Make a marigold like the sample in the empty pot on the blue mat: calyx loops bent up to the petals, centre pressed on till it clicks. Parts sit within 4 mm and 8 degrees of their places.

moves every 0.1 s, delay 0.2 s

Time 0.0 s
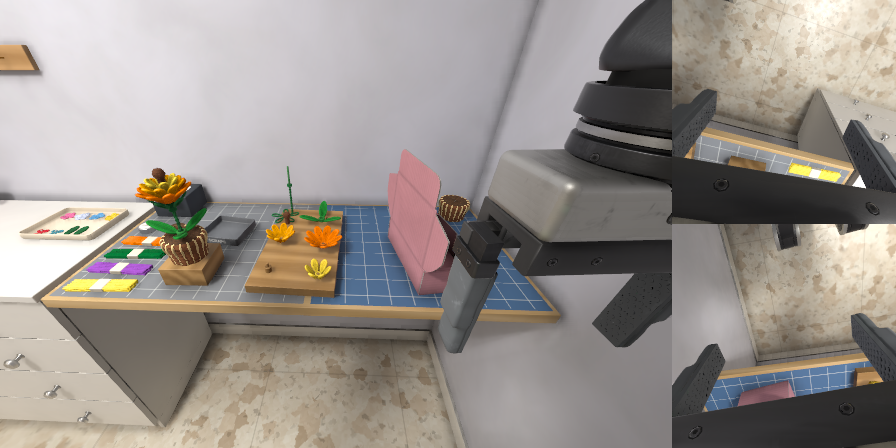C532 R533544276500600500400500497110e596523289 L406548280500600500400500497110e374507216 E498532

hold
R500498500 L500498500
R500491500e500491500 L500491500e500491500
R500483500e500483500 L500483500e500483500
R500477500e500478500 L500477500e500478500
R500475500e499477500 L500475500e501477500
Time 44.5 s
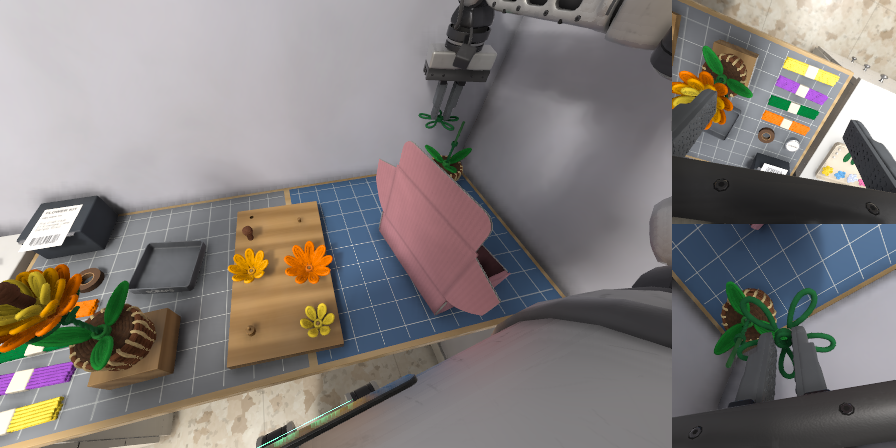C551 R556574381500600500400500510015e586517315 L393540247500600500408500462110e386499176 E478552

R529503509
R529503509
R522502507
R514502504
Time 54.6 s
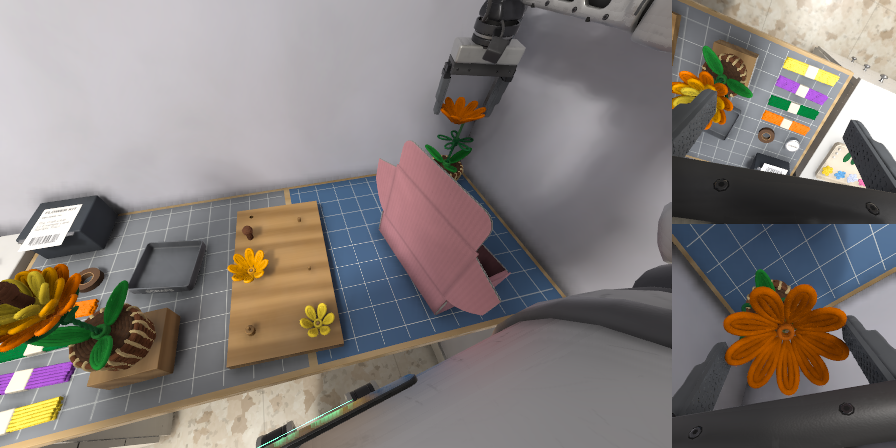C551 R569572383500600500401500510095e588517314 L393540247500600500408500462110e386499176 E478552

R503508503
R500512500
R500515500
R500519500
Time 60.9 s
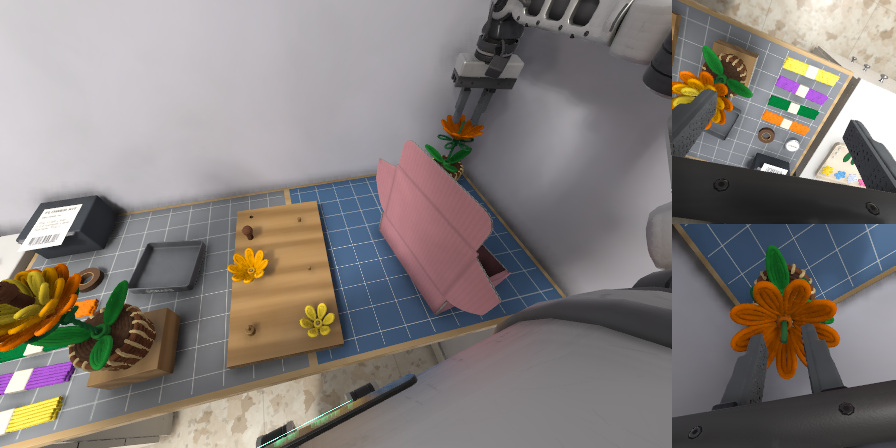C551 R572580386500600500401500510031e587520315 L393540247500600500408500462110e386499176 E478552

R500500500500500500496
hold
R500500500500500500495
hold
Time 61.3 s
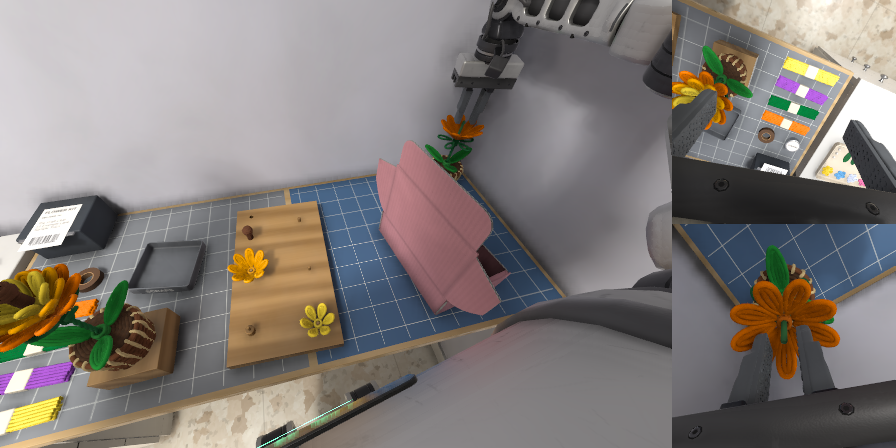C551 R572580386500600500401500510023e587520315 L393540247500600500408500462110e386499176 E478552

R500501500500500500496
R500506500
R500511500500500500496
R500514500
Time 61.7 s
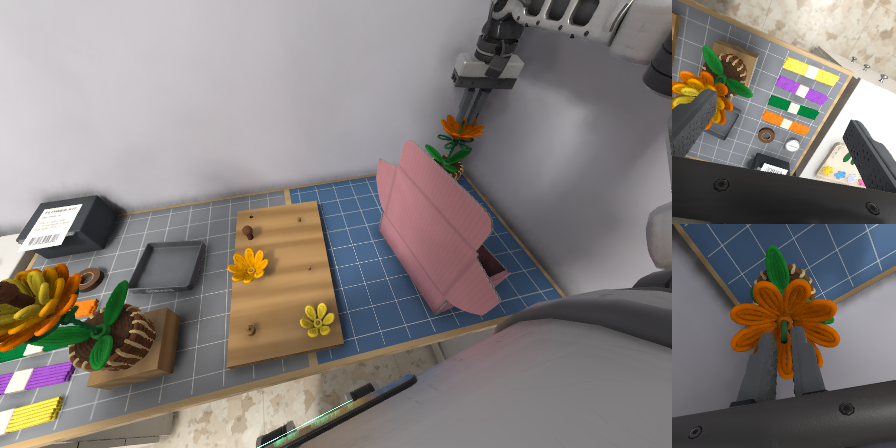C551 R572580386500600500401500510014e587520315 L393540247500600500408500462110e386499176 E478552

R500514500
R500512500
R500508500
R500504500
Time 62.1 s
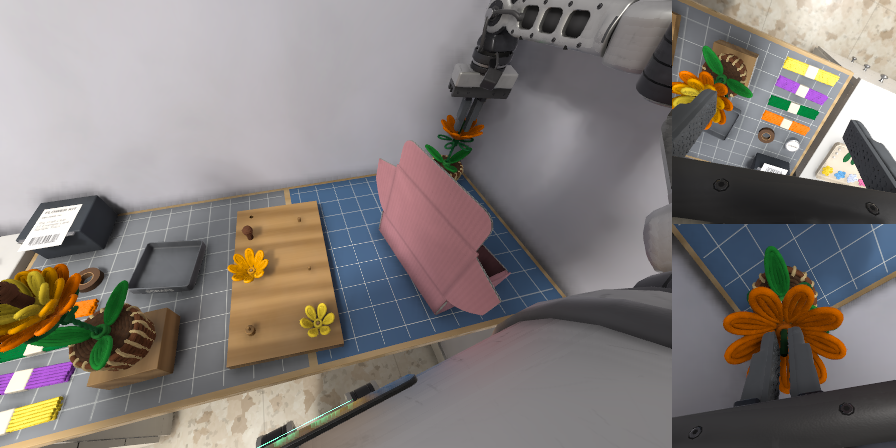C551 R572585386500600500401500510010e587522315 L393540247500600500408500462110e386499176 E478552

hold
R500503500500500500497
hold
R500502500500500500497
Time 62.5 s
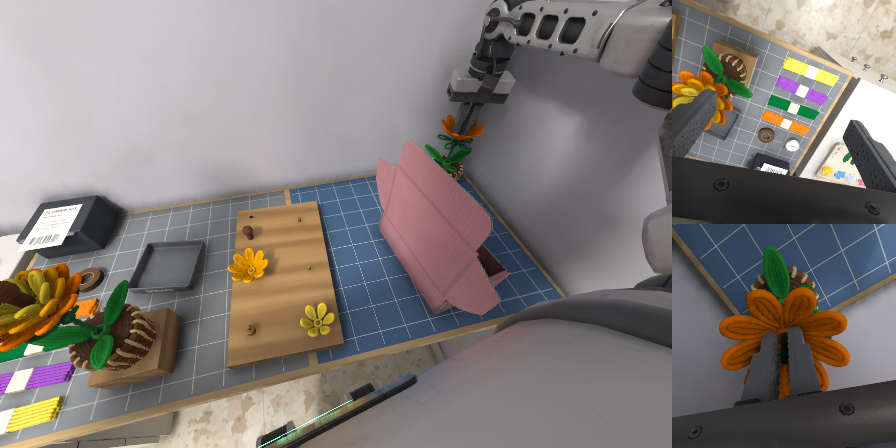C551 R572587386500600500401500510009e587523316 L393540247500600500408500462110e386499177 E478552

hold
R501501500
R501495500500500500505
R500487500 L500500501500500500460
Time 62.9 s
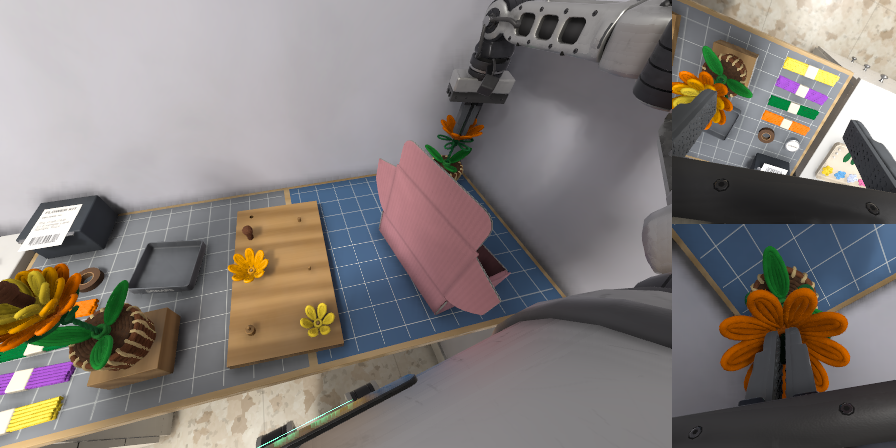C551 R572587386500600500401500510005e587523316 L393540247500600500407500462110e386499177 E478552

R500478500 L501501502501498498460
R500474500 L503503504502496495460
R500473500 L506505508503494491484
R499472500 L508507511504491487500
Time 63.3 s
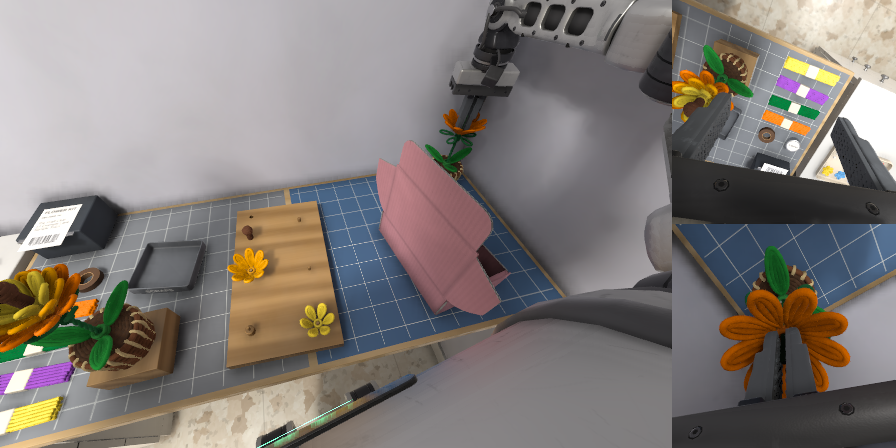C551 R572582386500600501401500510006e587521315 L393540247501600501408501461072e385499177 E478552

R499468500e496485500 L509507513504489485500
R499462500 L510507514504489485500
R496455499 L510507514504490485500
R491452496 L510505515504490485500e495512501
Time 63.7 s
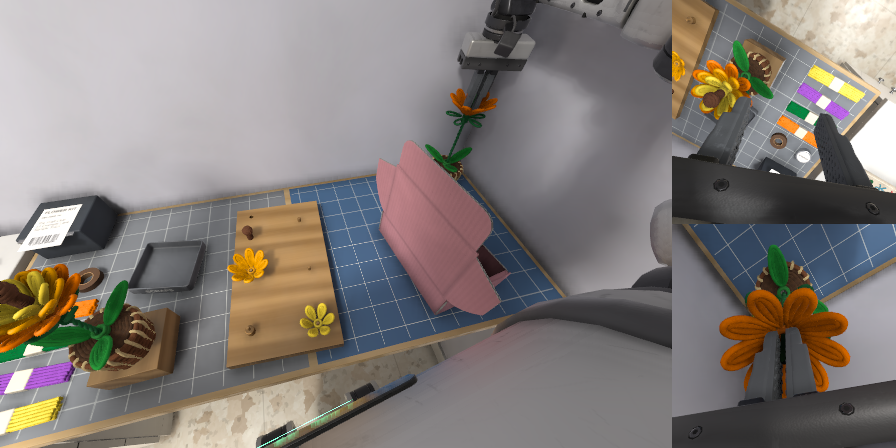C551 R572567386500600500401500510006e586514315 L396543252521598508417522449056e382506178 E478552

R480459490499503500500 L510504515503489485500e496509502
R469471484499506500500 L510504515502489484500e496509503
R459483479500509500500 L510503516501490484500
R454491476500511500500 L510502517500490484500
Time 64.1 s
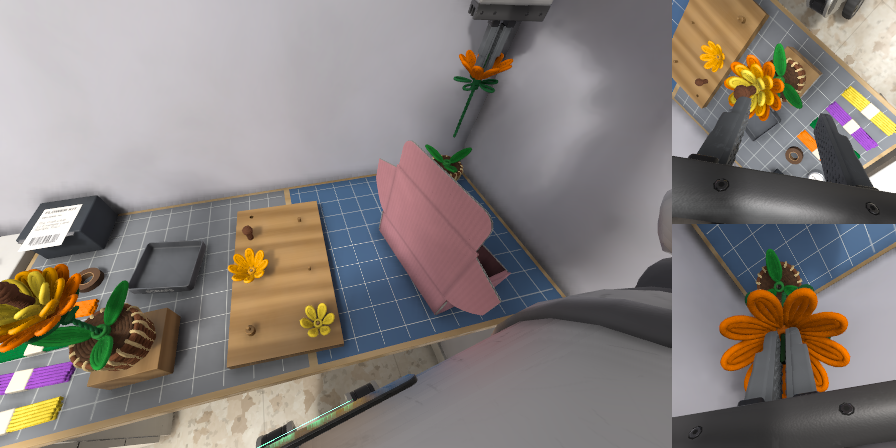C551 R568550384500600500401500512006e584509314 L400545258538591516431539440056e380510178 E478552

R452495475500511500500 L511501517500490483500
R451495475499511501500e494491500 L510500517500491483500
R451494475499512501500 L510500517499491484500
R451495475500512501500 L510500518497491484500
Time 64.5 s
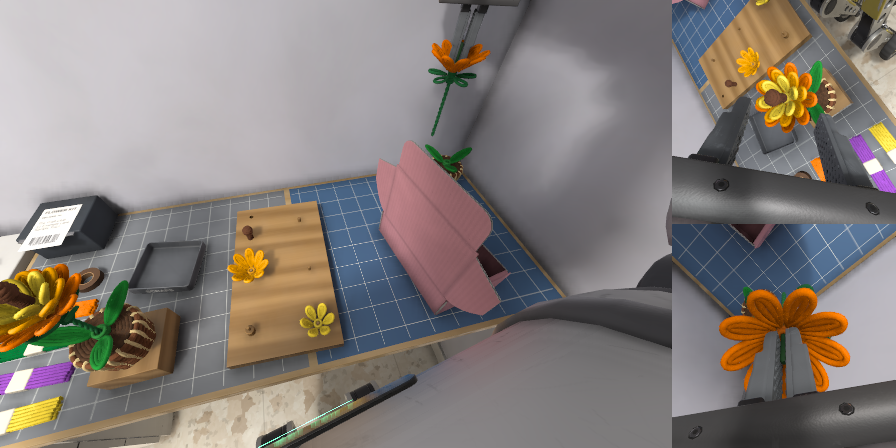C551 R546545372501600500404501528006e583504313 L405546266558578525455556430056e377517182 E478552

R451495476500513500500 L510499518497491483500e491550519
R451494476500514500500 L510499518496492483500e493553520
R451493475500514501500 L510498518496493483500e497542519
R452493475500515501500 L511498519495493484500e499529516
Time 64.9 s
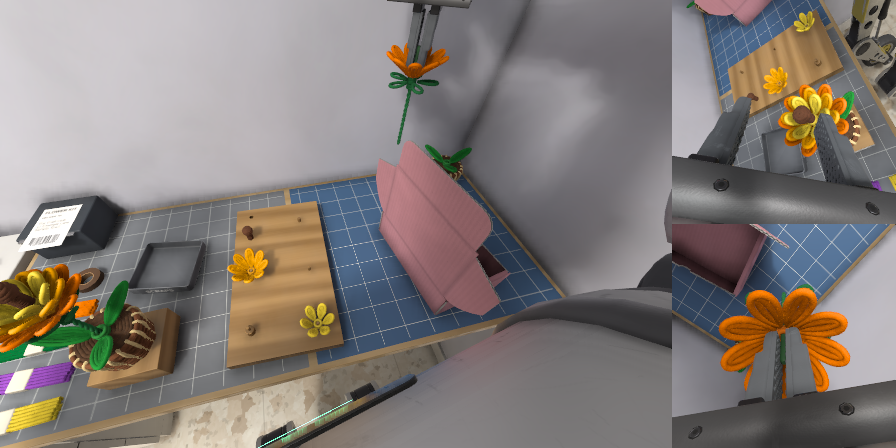C551 R528543363501600500410500543006e579501314 L409546272570565530476560424056e374529186 E478552

R452494475499516500500 L511498519494493484500e500522515
R452494474500517500500 L510498519493494483500
R452493474500518501500e469485499 L510498519493494483500
R453493473500518501500 L511498519493494484500
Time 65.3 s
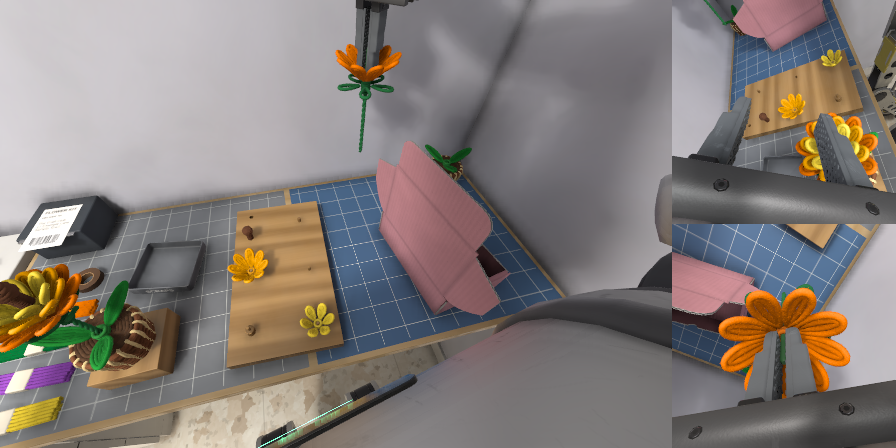C551 R504540351501600500423501564006e564495316 L414545281582546534502556417056e373546196 E478552

R454493472500518500500 L511497519492495484500
R454494471500517500500 L510497520491495484500
R454494471500517500500 L511498520490496484500
R455495470500517501500e462488490 L512498519490497484500
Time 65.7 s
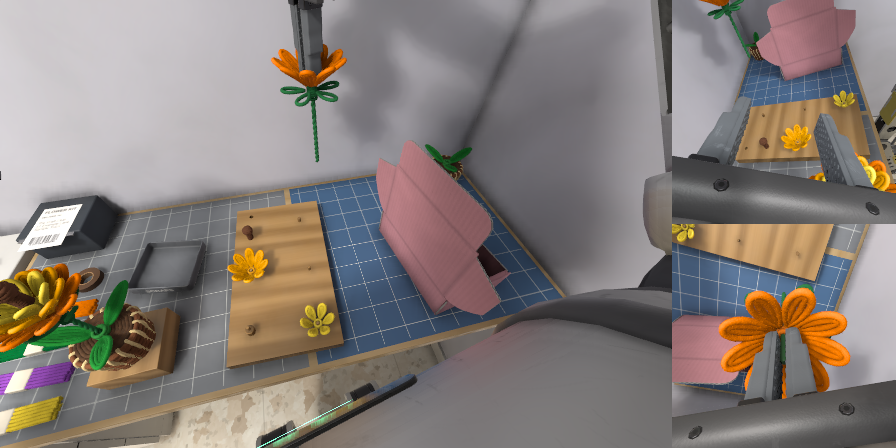C551 R484537339501600500443500582006e549489315 L419544290589529536521543412056e375553203 E478552

R455495469500516501500 L512499520489497485500
R456495469500515500500 L512499520489497485500
R456495470500515500500 L513499519489498485500
R459495472500514501500 L512499518489498487500
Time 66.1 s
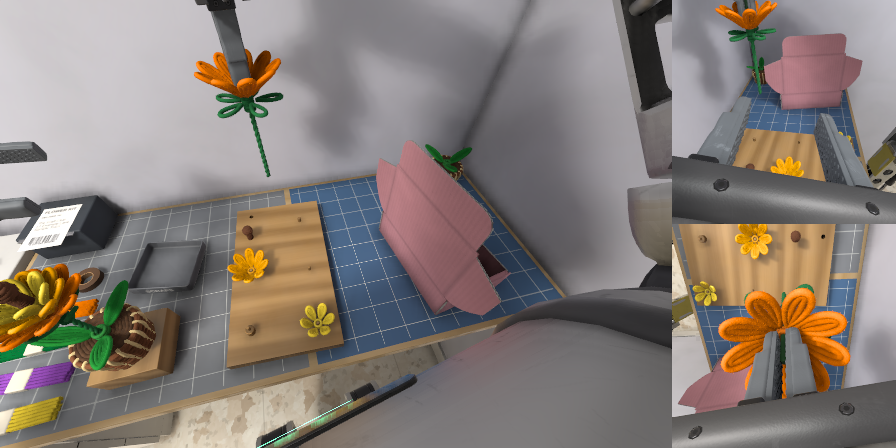C551 R466535327500600500462500593006e536485311 L423543297592516536532524408056e376558209 E478552

R469496478500510501500 L509499514491498490500
R481498486500506500500 L506500509495499493500
R491499493500503500500 L503500505498500497500
hold
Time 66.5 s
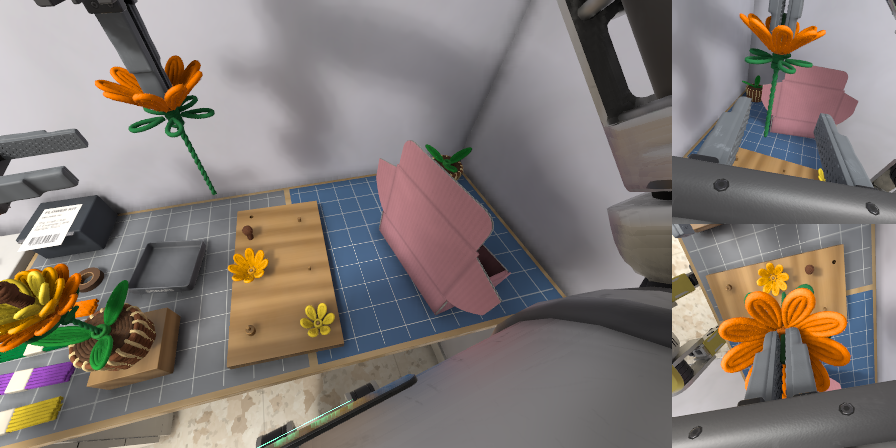C551 R450533316500600500481500598006e521484305 L428543305593503537537503407056e378562215 E478552

hold
hold
hold
hold
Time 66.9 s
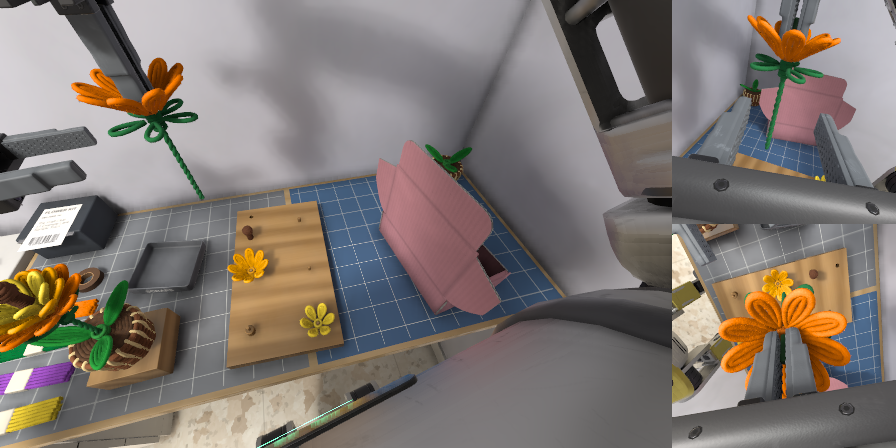C551 R447533314500600500483500599006e518484304 L429543306593502537537500407056e379563216 E478552

L500500499
hold
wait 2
R500500500500500500490 L506501502500499500500
L512501505
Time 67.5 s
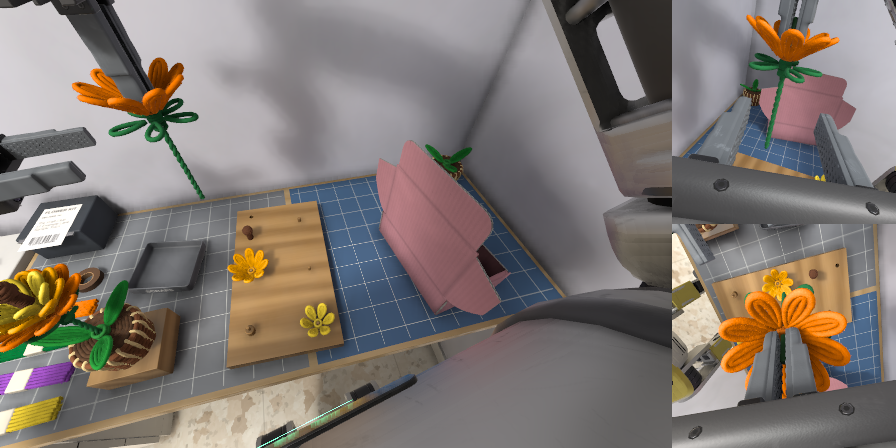C551 R447533314500600500483500599006e518484304 L429543306593502537537500407056e379563216 E478552

L519502508
L524502510500499500500
L526502511
L526501510
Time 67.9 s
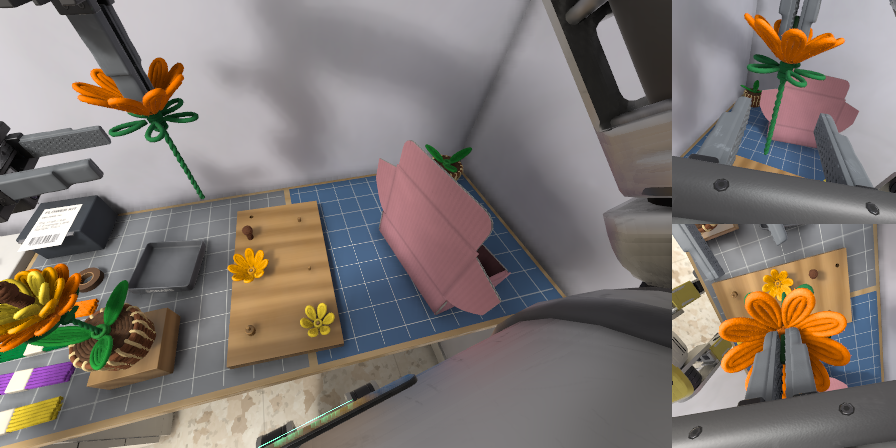C551 R447533314500600500483500599005e518484304 L435543308592502538538500408056e380565219 E478552

L526501511
L525500511
L521500509
L515500506
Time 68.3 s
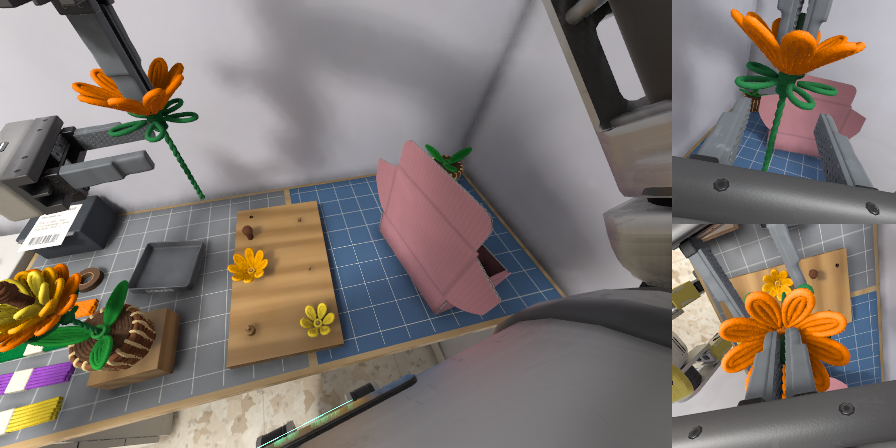C551 R447533314500600500483500599005e518484304 L445544312592502539539500408056e382567224 E478552

L507500503
hold
L500500500
hold
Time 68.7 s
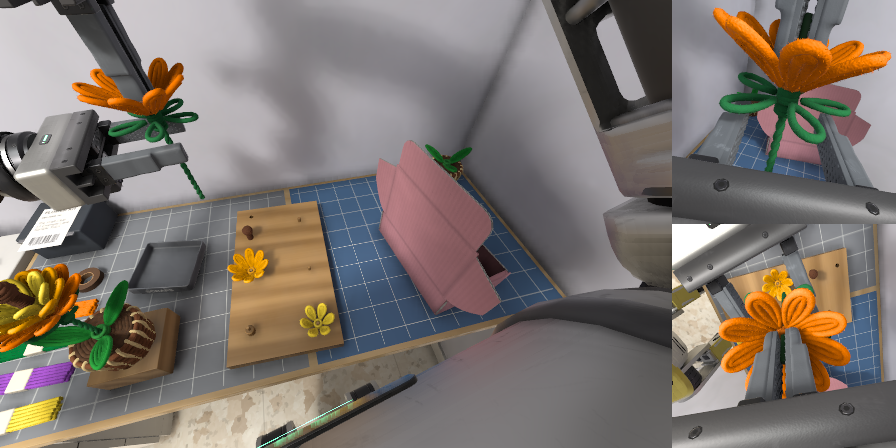C551 R447533314500600500483500599005e518484304 L452544315592502539539500408056e384568228 E478552

hold
L500496500
L499491501
L499487501
L500486501
L500487500
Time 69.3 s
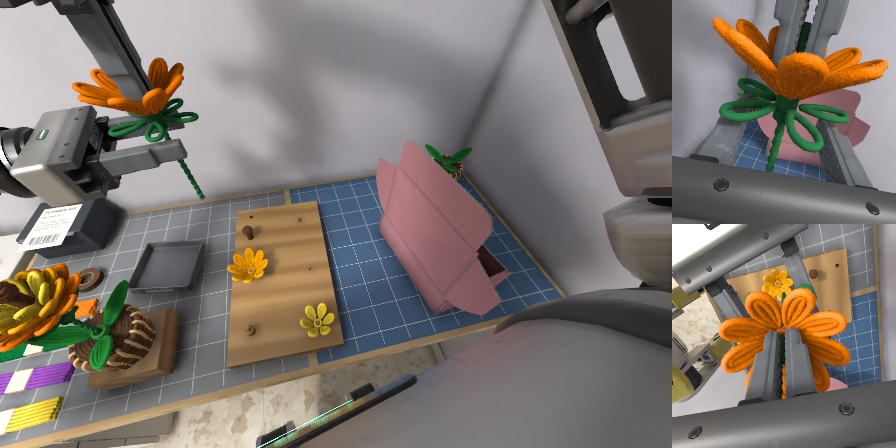C551 R447533314500600500483500599005e518484304 L452542315592502539539500408056e383567229 E478552

L500488500
L500493500
L500499500
L500507500
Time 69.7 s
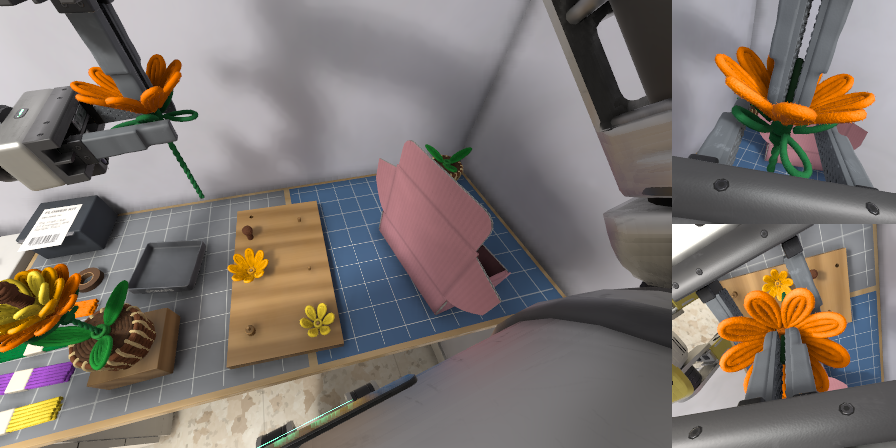C551 R447532314500600500483500599005e518484304 L452537316592502539539500408056e382564231 E478552

L500514500
L500518500
R500500500500499500500 L500518500e501505494
R500499500500490500500 L500511500
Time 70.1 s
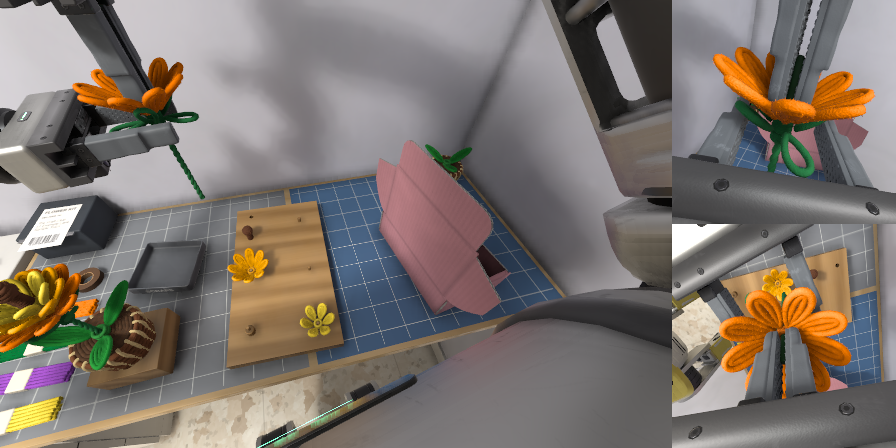C551 R447533314500600500483500599005e518484304 L452539316592502539539500408056e383566230 E478552

R500499500500478500500e501501502
R500500500500464500500
R500501500500454500500
R500500500499450500500
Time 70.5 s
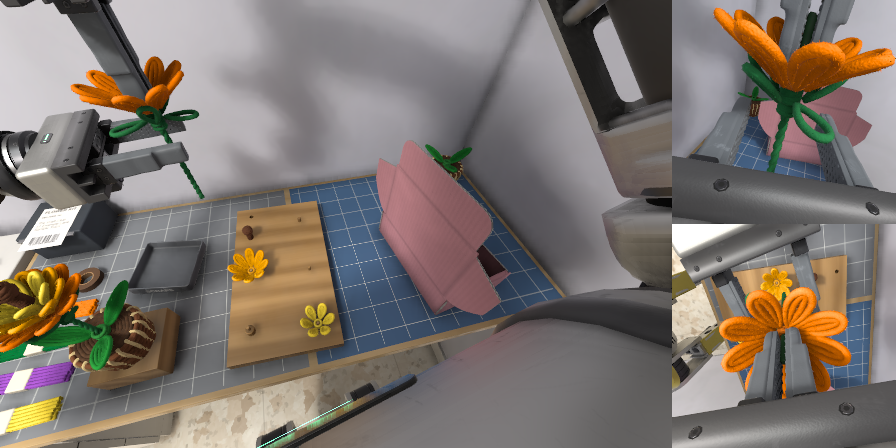C551 R447533314500600500462500592005e518485305 L452544316592502539539500408056e383567228 E478552

R500500500499449500500
R500500500500448500500e500506504 L500500500
R500500500500450500500
R500499500500459500500
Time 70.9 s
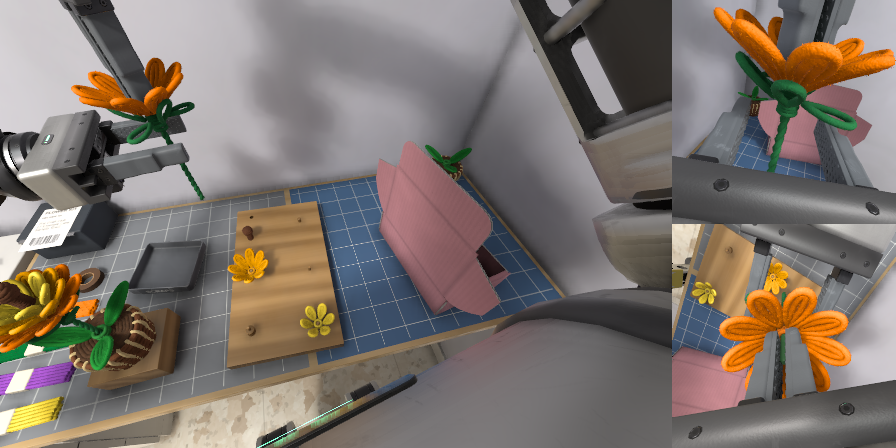C551 R447533314500600500409500542005e518489308 L452544316592502539539500408056e383567228 E478552

R500500500500471500500
R501500501500484500500
hold
R500500500
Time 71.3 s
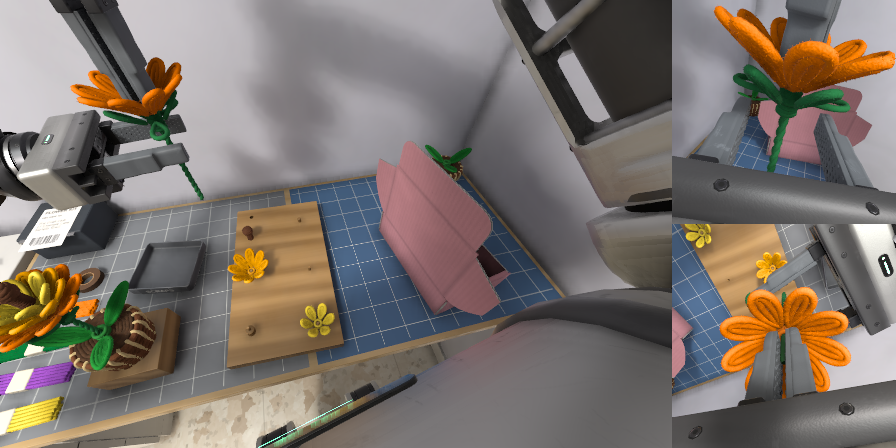C551 R447533314500600500401500489005e518491309 L452544316592502539539500408056e383567228 E478552

hold
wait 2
L500496501
L500491502
L500488502
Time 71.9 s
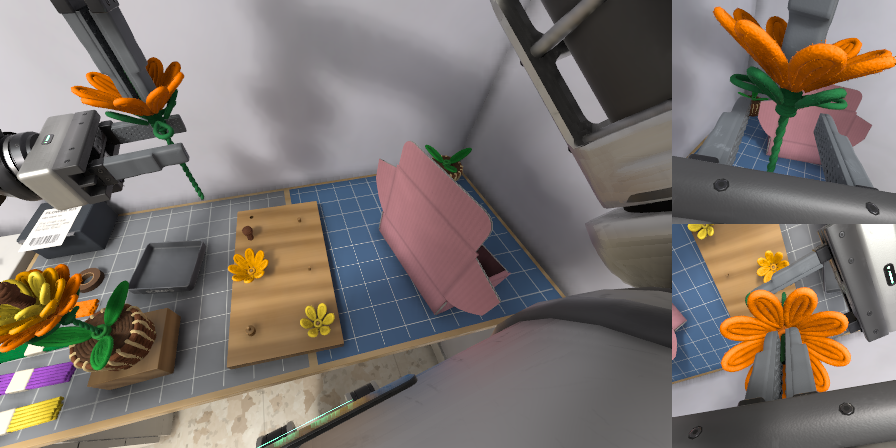C551 R447533314500600500401500487005e518491309 L452544316592502539539500408056e383567229 E478552

L500488501
L499488500
L499489499
L500493500
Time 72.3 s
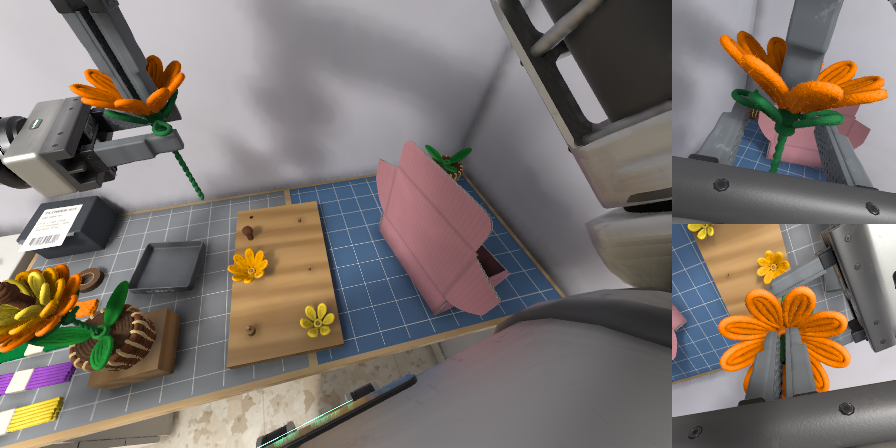C551 R447533314500600500401500487005e518491309 L452539316592502539539500408056e383565230 E478552

L500499500
L501507500
L500513499
L500516499
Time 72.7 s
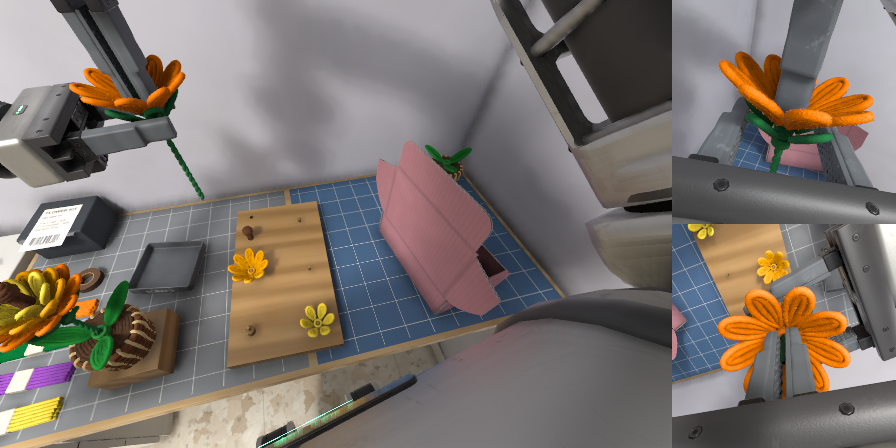C551 R447533314500600500401500487005e518491309 L452537316592502539539500408056e382564231 E478552

R500500500 L500516500
L501510500
hold
hold
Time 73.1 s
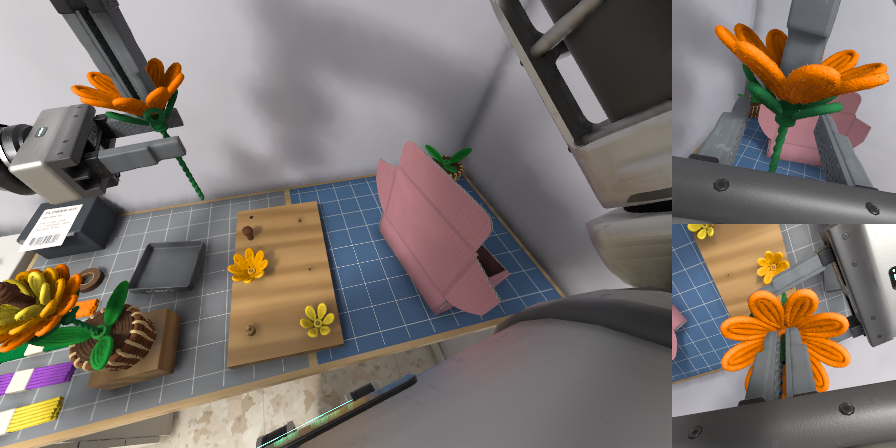C551 R447533314500600500401500487005e518491309 L452544316592502539539500408056e384567229 E478552

hold
L499496501
L498491502
L499488502
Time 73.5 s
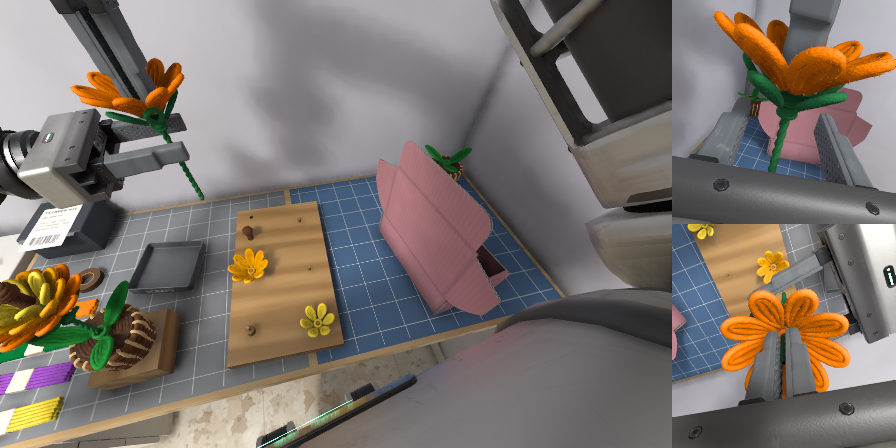C551 R447533314500600500401500487005e518491309 L452544316592502539539500408056e383567229 E478552

L500487501
L500488500
L500490500
L500494500
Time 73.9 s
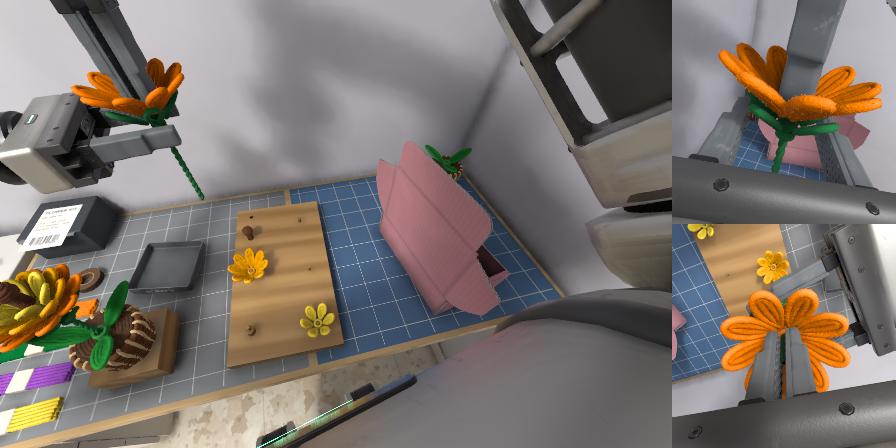C551 R447533314500600500401500487005e518491309 L452539317592502539539500408056e383565231 E478552

L500499500
L500507500
L500514500
L500517499
